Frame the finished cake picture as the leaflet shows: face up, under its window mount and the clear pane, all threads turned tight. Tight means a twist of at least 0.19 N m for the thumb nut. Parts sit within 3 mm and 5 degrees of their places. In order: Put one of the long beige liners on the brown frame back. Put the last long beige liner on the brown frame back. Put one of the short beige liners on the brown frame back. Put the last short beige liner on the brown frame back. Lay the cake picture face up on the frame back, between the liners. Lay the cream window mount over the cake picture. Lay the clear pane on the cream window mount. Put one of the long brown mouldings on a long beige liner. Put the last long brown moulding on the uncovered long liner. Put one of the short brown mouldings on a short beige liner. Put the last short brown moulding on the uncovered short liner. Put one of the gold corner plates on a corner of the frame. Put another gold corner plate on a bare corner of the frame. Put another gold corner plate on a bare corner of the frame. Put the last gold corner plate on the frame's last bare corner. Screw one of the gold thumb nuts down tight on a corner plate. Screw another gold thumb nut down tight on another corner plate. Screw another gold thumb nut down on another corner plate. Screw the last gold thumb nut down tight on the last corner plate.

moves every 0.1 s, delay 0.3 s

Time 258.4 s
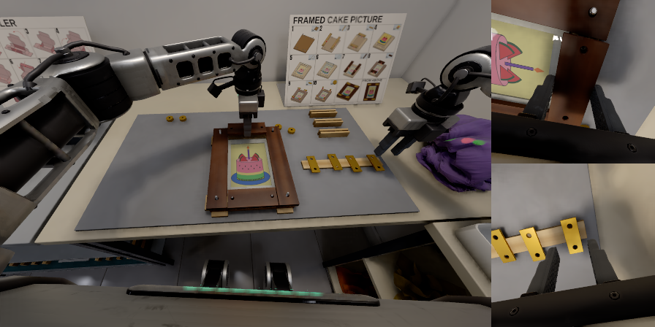C553 R599585324500600500600500505038e627522258 L503588351500600500496500600047e443532311 E502553

L500509500
hold
L500501500
hold
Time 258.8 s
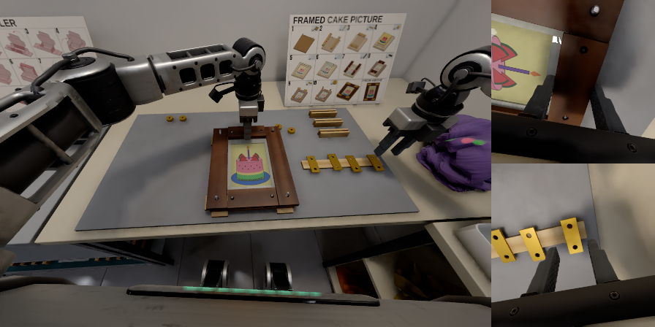C553 R599585324500600500600500505038e627522258 L503591351500600500495500600047e443533311 E502553

hold
R500505500500499500500e499496501
R500511500e500499500
R499517500e500504501
R499522500e499506504
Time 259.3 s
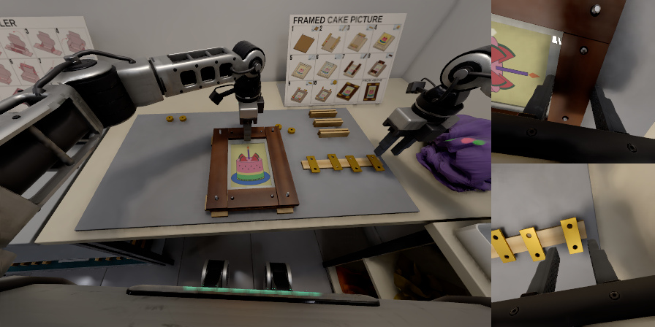C553 R599586324500600500600500505038e627522258 L503592351500600500495500600047e443534311 E502553

R500520500e499504503
R500514500
R500507500
hold
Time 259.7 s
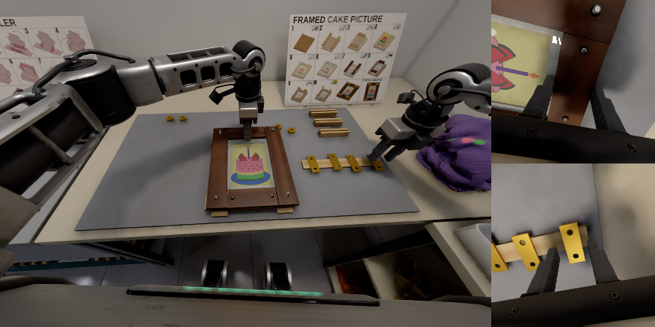C553 R598593324500600500600500506038e626523259 L503592351500600500495500600047e443534311 E502553

hold
R500500500500500500462 L500500500500500500510
L500500500500500500509
hold
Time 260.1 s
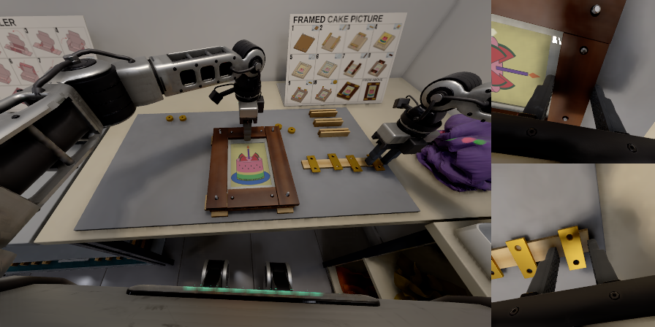C553 R598596324500600500600500505038e626523260 L503592351500600500495500600047e443534311 E502553

hold
R500498500 L500499500
R500492500 L500492500
R499483500 L498484499
R495472501500501500500 L486478498
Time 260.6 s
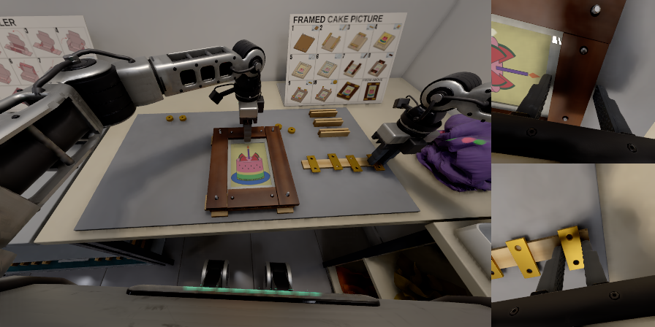C553 R598596324500600500600500505023e626523260 L503592351500600500495500600056e443534311 E502553

R490466503500504500500 L472476496
R482474507500510500500 L459482493
R475488509500516500500 L451490492
R471497511500518500500 L447495492
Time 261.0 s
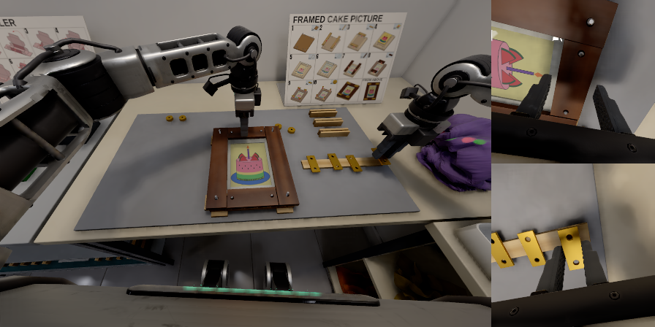C553 R597587324500600500600500504023e626522259 L499584350499600500495500600056e440531311 E502553

R468500511500518500500 L447496491
R467500511500518500500e486492523 L447496491
R467500511500518501500 L447495491
R468499511500518501500 L447495491
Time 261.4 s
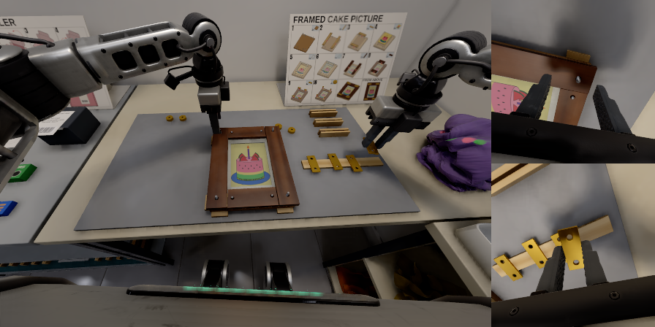C553 R586582328500600500598500481023e623519265 L478580347500600500495500600056e421529307 E502553

R468500511500519500500 L448495491
R468500511500519500500 L447496492
R468500511500518500500 L447496492500501500500
R468499511500518500500 L449496491e473496472
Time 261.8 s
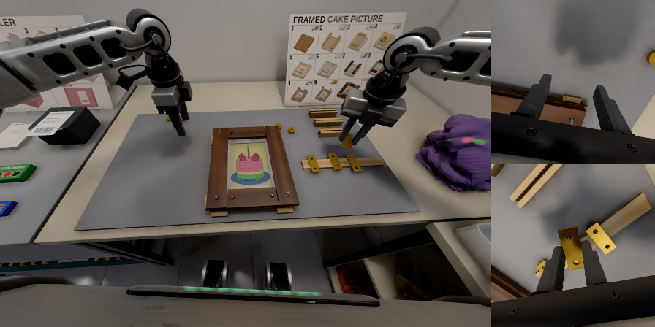C553 R572582333500600500589500455023e617516275 L454578343500600500495500600056e402528297 E502553

R468499511501518500500 L453496492e478495473
R468500511501519500500 L466497495
R468500511500519501500 L479498497
R468500511500518501500 L489498498
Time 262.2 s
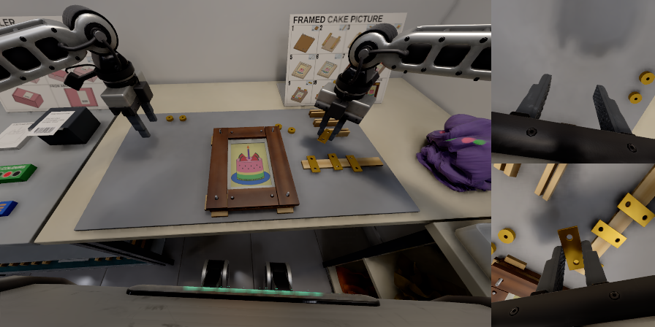C553 R558582338500600500573500432023e608515285 L432576340500600500496500600056e389527284 E502553

R468500511500518500500 L495499499
R467500511500518500500e471496516 L498500500
R467500511500518500500
R468499512501518500500
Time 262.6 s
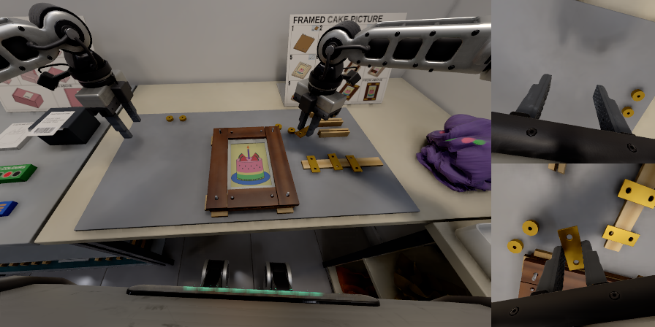C553 R544582343500600500552500414023e597515293 L424575338500600500496500600056e384527278 E502553

R469500511501518500500
R470500510500518500500
R472500509500516500500
R481503506500510501500
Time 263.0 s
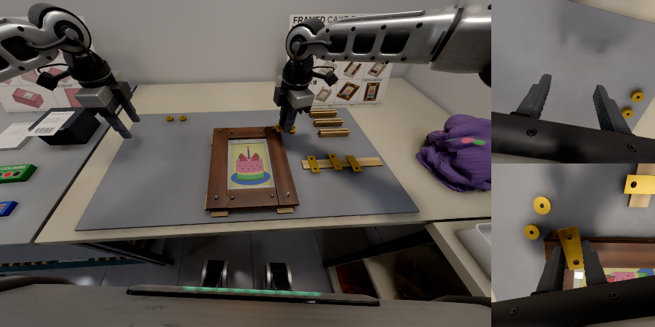C553 R530582348500600500526500404023e584514300 L423575338500600500496500600056e384527278 E502553

R490507503501505501500
R497506502
R499503501500501500500
hold
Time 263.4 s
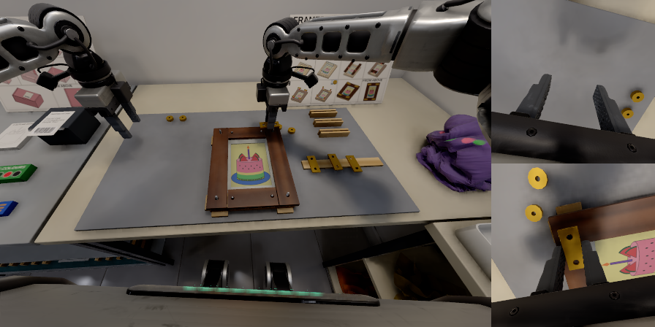C553 R520583351500600500507500400023e573515304 L423575338500600500496500600056e384527278 E502553

hold
R500500500
hold
R500501500
R500504500500500499500
R500507501
R500508501
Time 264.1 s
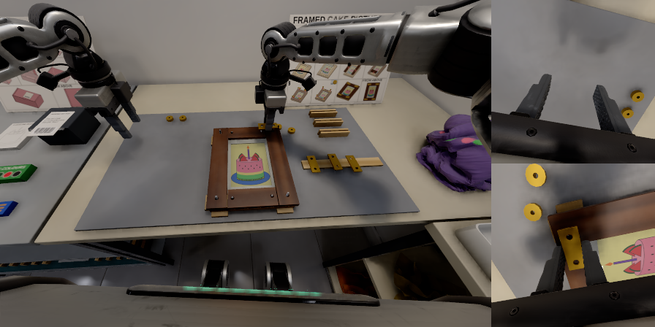C553 R519584352499600500505500400023e572516304 L423575338500600500496500600056e384527278 E502553

R500508501
R500507500
R500507500
hold
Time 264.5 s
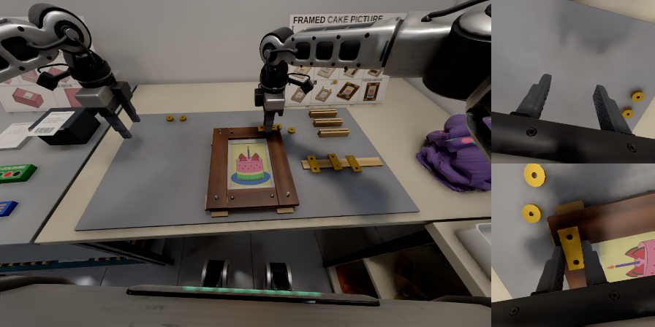C553 R519587352500600500505500400023e572518305 L423575338500600500496500600056e384527278 E502553

hold
hold
R500500500500500500513
hold
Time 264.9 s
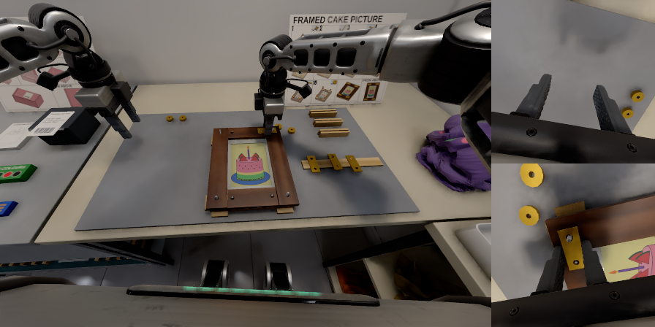C553 R519590352500600500505500400023e571519305 L423575338500600500496500600056e384527278 E502553

hold
hold
R500496500
R500487500
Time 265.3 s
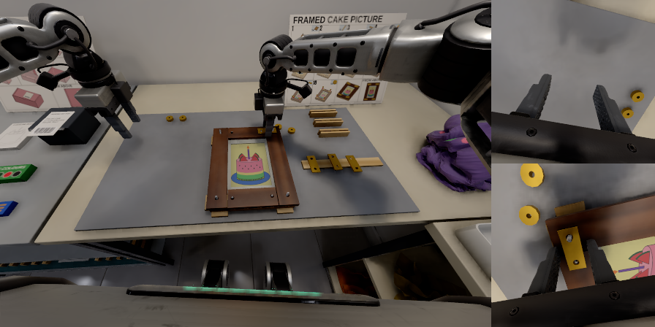C553 R519590352500600500505500400036e571519305 L423575338500600500496500600056e384527278 E502553

R504482498500497500500
R512484494500491500503
R520490491500486500500
R525495489500483500500
R526498488500481500500
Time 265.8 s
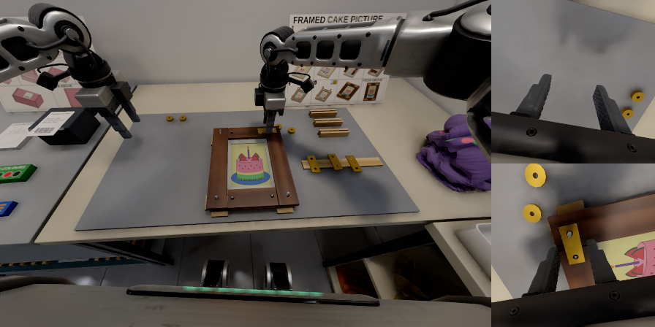C553 R520585352500600500507500400036e573517304 L423575338500600500496500600056e384527278 E502553

R526500488500481500500
R527501488500481499500e524496489
R527500488499481499500
R526499488499481500500
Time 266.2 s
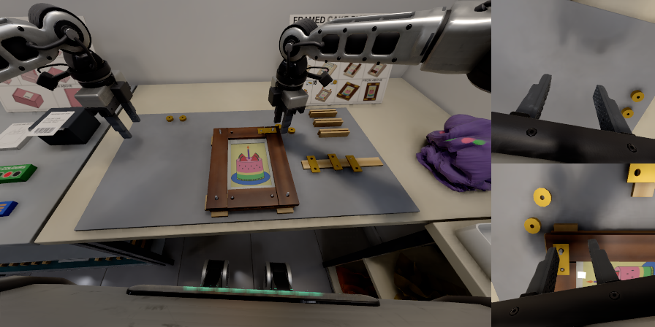C553 R530582347500600501531501405039e584515301 L423575338500600500496500600056e384527278 E502553

R526500488499481500500
R527500488500481500500
R527500488500482500500
R527500488500482500500
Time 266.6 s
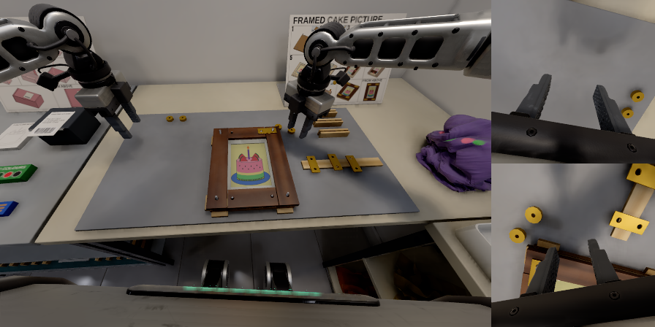C553 R541582342500600500557500418039e595514295 L423576338500600500496500600056e384527278 E502553

R526500488499481499500
R526500488499481499500
R526500489500481500500
R527500488500481500500
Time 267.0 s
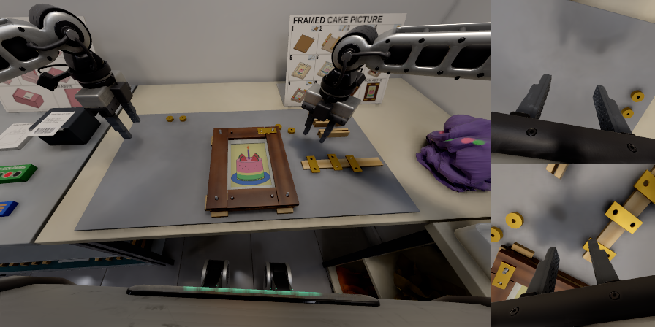C553 R553582336500600501578501437039e605515288 L423576338500600500496500600056e384527278 E502553

R527500488500481500500
R526500488499481500500
R526500488499481500500
R526500488500481499500e514499478
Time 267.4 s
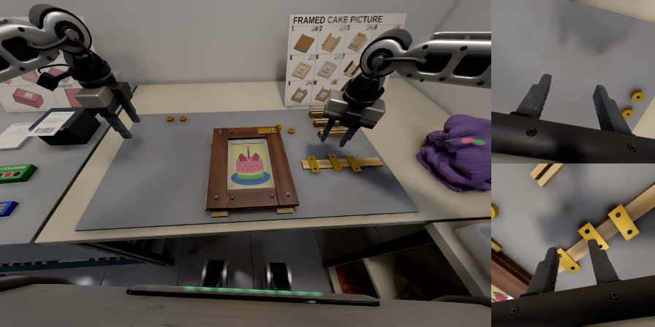C553 R564582331500600501592500462039e613516279 L423576338500600500496500600056e384527278 E502553

R525500489500482499500
R519502491500486500500
R512506495500492500500
R505507498500496500500
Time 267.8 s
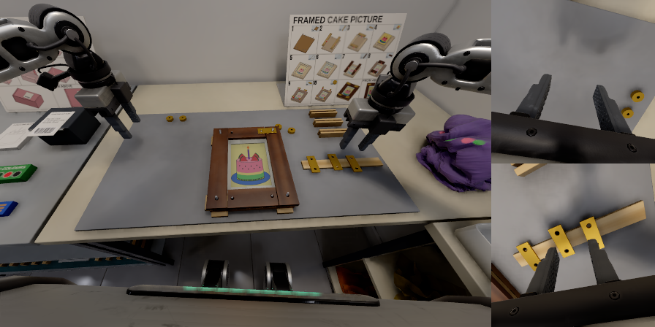C553 R576582326500600500599500490039e620517270 L423575338500600500496500600056e384527278 E502553

R502505499
hold
R501501500
hold
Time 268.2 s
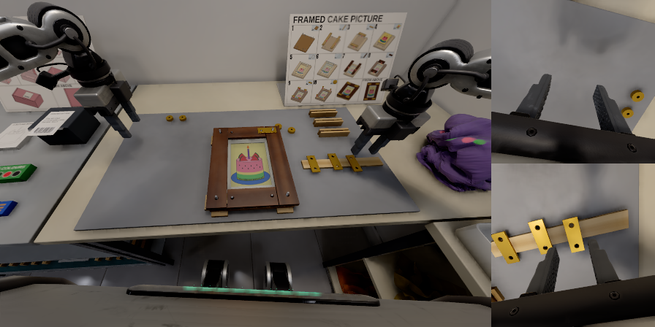C553 R581584323500600501600500504039e623518265 L423575338500600500496500600056e384527278 E502553

hold
hold
R499506500
R499512499499500500500
R500519499
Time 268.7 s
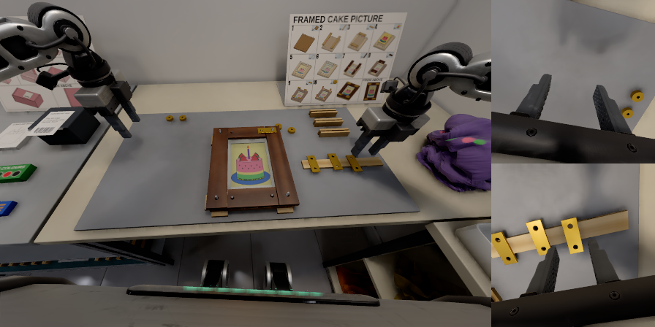C553 R582585323500600501600500505039e623519265 L423575338500600500496500600056e384527278 E502553

R500523500
R501520500
R500514500
R500507500
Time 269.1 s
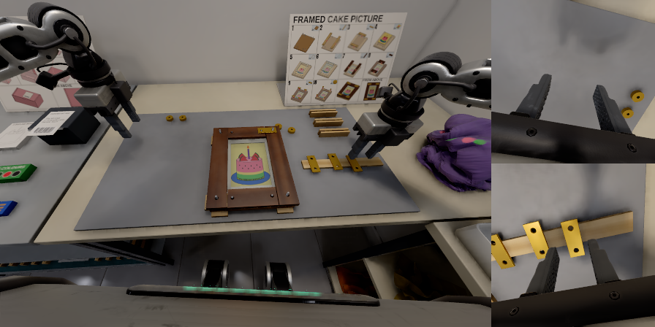C553 R582589323500600500600500505039e623520266 L423575338500600500496500600056e384527278 E502553

R500503500
hold
R500500500500499500461
hold
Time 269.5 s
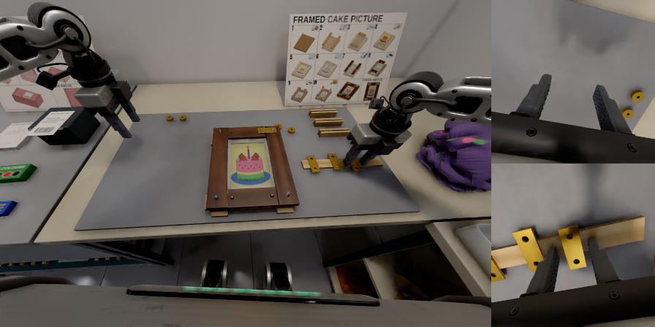C553 R582596323500600500600500505039e623522267 L423575338500600500496500600056e384527278 E502553

R500499500500500500500
hold
R500498500
R500492500
